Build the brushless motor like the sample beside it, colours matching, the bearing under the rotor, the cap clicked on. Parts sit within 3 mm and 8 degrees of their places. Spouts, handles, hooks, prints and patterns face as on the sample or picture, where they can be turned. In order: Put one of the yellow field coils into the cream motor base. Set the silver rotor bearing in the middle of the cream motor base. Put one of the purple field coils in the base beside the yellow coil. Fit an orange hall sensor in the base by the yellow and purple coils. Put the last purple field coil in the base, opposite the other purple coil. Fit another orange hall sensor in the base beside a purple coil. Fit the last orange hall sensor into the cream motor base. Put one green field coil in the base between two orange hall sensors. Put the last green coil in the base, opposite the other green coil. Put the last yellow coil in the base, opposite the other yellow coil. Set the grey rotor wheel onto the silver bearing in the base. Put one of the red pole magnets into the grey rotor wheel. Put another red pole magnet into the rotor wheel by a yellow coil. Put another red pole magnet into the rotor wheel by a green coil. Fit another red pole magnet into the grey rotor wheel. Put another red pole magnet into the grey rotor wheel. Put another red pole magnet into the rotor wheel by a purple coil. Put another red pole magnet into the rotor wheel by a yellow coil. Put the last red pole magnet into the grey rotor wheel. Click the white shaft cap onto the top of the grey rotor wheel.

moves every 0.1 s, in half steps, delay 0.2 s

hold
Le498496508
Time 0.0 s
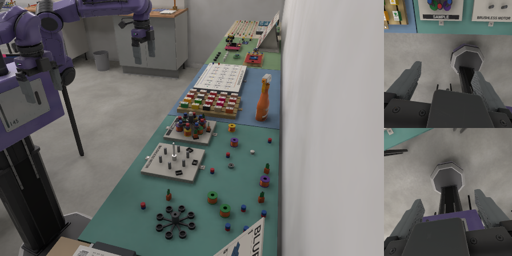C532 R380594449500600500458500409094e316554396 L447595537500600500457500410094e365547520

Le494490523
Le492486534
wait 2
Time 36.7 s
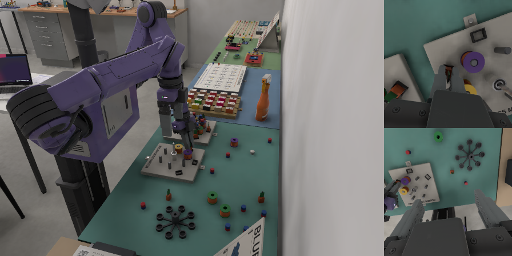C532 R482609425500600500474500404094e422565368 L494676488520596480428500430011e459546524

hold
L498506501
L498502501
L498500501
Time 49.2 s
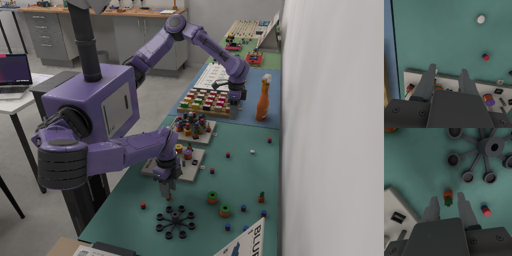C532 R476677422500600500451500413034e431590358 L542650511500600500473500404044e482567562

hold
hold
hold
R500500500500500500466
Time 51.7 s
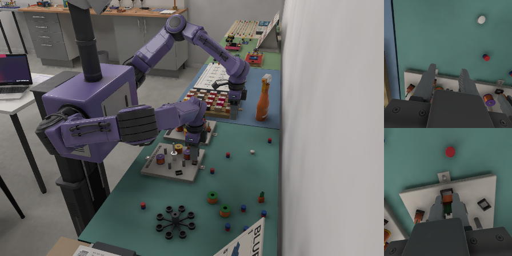C532 R499673467500600500472500404017e463590396 L542650512500600500473500404044e482567562

hold
hold
R499502498
R499506498
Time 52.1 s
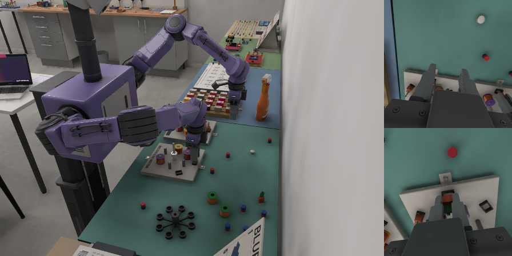C532 R499673467500600500473500404017e464591396 L542650511500600500473500404044e482567562

R499510498
R500514500
R500520500
R500524500
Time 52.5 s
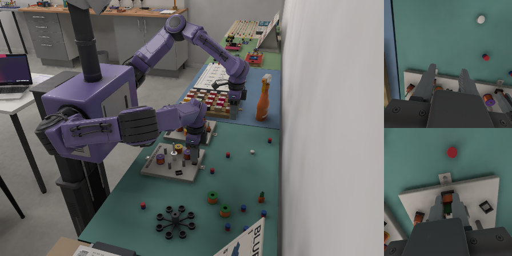C532 R499674467500600500473500404017e464591396 L542650511500600500473500404044e482567562

R500520500
R500514500
hold
hold
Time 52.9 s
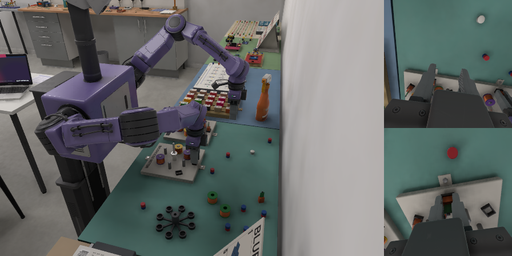C532 R499676467500600500473500404017e464592397 L542650511500600500473500404044e482567562

R500508500e501510494
R500502500
R500500500
R500500500500500500510
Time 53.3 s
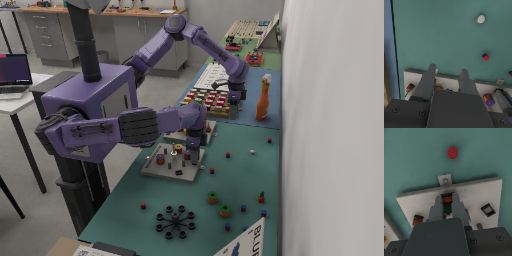C532 R499676467500600500473500404017e464592396 L542650511500600500473500404044e482567562

R500500500500500500509
hold
hold
R500496500
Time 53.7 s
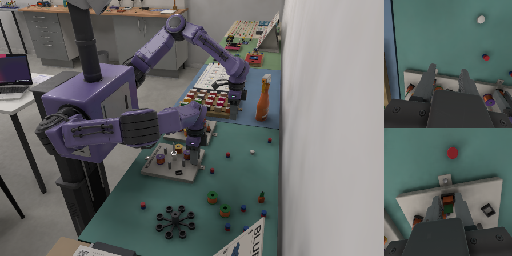C532 R499676467500600500473500404026e464592396 L542650512500600500473500404044e482567562

R500480500
R500458500
R502436499e487470492
R509424492501496497500e484468487
R535434469501490497500e485482479
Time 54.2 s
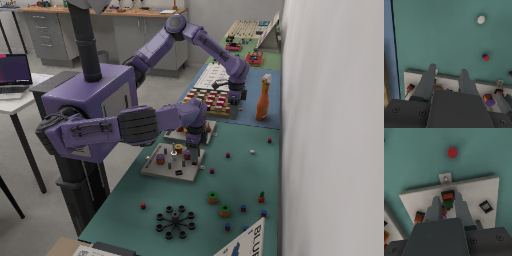C532 R500670467500600500473500404026e463589396 L542650512500600500473500404044e482567562

R564450444499484496500e488498472
R586472424499482496500e493518468
R596488417498480494503e497528471
R599498415498480494500e500534476
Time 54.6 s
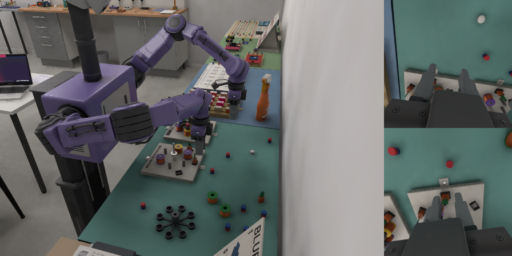C532 R508661459502600500481501402026e461588391 L542650512500600500473500404044e482567562

R599500415500480493500e502532482
R598500416500478493500e505534489
R599500415499478491500e507534495
R599500415499478491500e509534503
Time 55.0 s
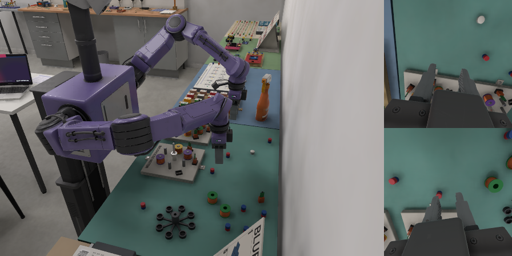C532 R526660445506600501493501400029e461594388 L542650512500600500473500404044e482567562

R599500415499480491500e513534513
R599504415500480493500e520542525
R597512419498480494500
R587528428500480493500
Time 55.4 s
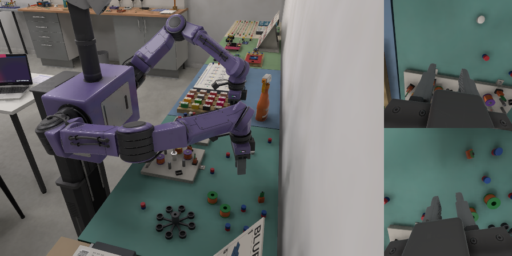C532 R543660430510600502506501400029e464600390 L542650511500600500473500404044e482567562

R570544443499482491500
R546546461498486494500
R525540480498492494500
R510526493
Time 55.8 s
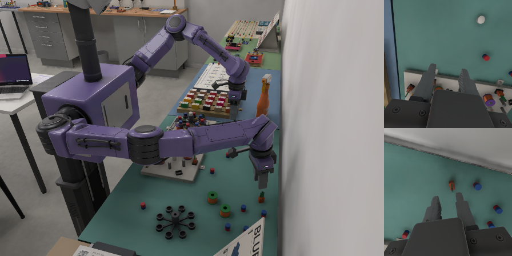C532 R556666419512599503517501401029e467608398 L542650512500600500473500404044e482567562

hold
hold
R501500502500500500500
hold
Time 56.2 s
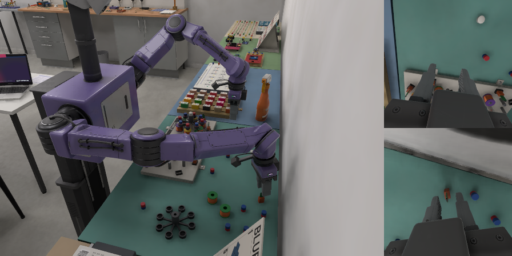C532 R557670418514599503518500402029e468609399 L542650511500600500473500404044e482567562

hold
hold
hold
hold
R497510502500498500500
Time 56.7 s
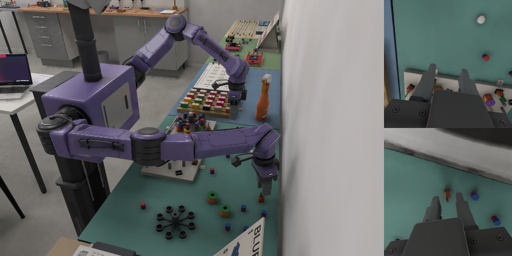C532 R557670418514599503518500402029e468610399 L542650511500600500473500404044e482567562

R495522503500496500500
R495538503
R498546501
R498546501
R500538500
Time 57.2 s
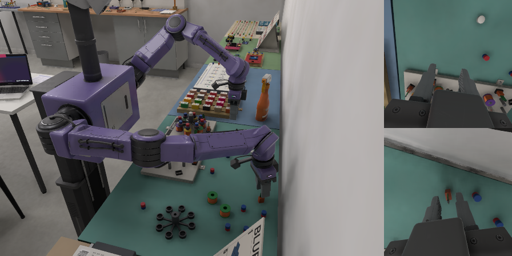C532 R557674419514599503520500402029e468612399 L542650512500600500473500404044e482567562

R500524500
hold
hold
hold
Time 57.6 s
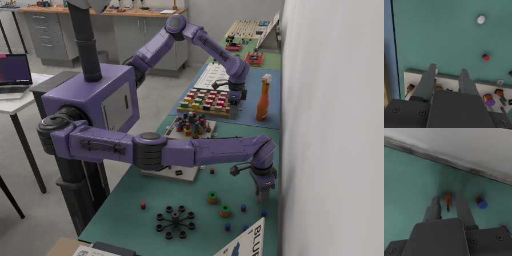C532 R557680419513599503520500402029e468614400 L542650512500600500473500404044e482567562

R500500500500500500471
hold
hold
hold
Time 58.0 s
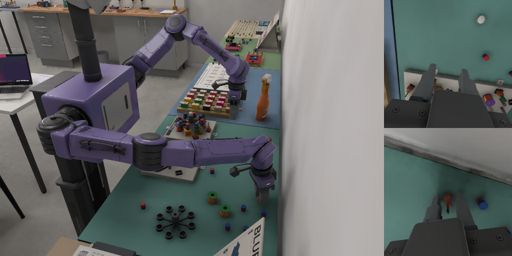C532 R557680419513599503520500402013e468614400 L542650511500600500473500404044e482567562

R498496501
R497486502
R491472504e494486477
R464462515e483474446
R434460528e470462421
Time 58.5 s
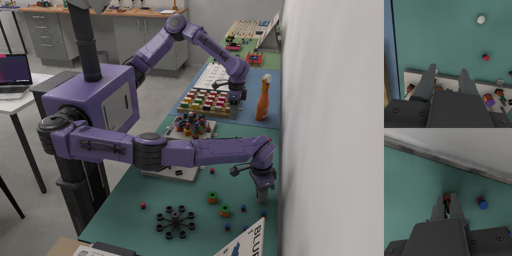C532 R557679419514599503520500402011e468613399 L542650511500600500473500404044e482567562

R405464541500498500500e459456409
R384476550e454454415
R375484554501496502500e456460428
R374488557e458462442
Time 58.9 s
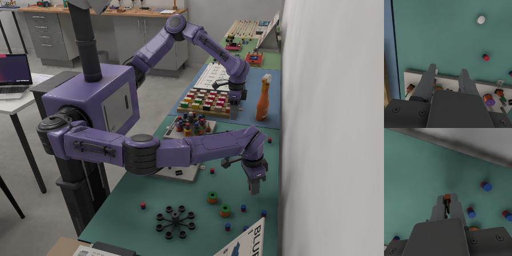C532 R545673424515599503521500402011e461606384 L542650511500600500473500404044e482567562

R374490557e464470454
R374490557499498503500e469470465
R373490555e471468472
R373490555501498502500e475466481
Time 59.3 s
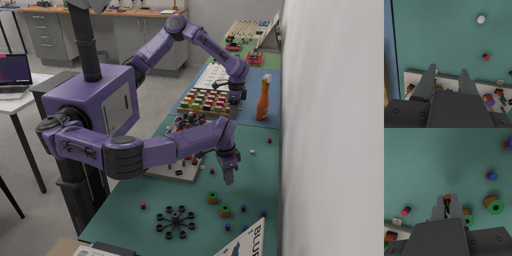C532 R524670434515599503522500402011e455600375 L542650512500600500473500404044e482567562

R374492557501498502500e479468488
R374494557e485472493
R381502553499496503500e493478500
R394510546e499482506
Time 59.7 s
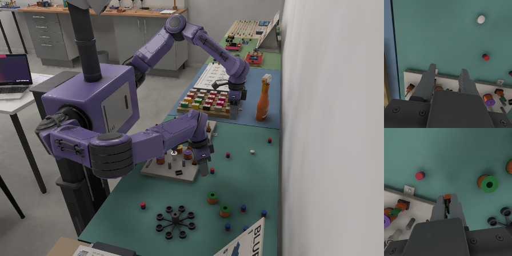C532 R502669443515599503523500403011e451594372 L542650511500600500473500404044e482567562

R422522534e506494508
R453526523
R478520510
hold
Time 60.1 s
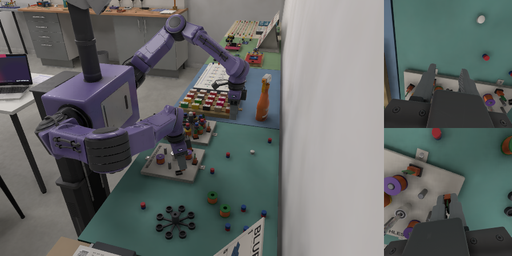C532 R485671451514599503525500403011e451592373 L542650512500600500473500404044e482567562

hold
R500500500
hold
hold
R500504500
